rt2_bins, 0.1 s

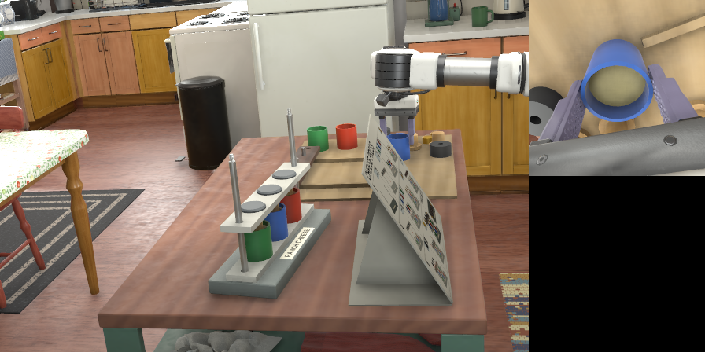R 620 -398 919, 0 0 -100, 99 -15 0, 61. Base. Camera 530 1575 1501, 22 -92 -31, -98 -20 -10

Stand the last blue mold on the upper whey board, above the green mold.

0 128 128 131 128 128 128 124 128 128 128
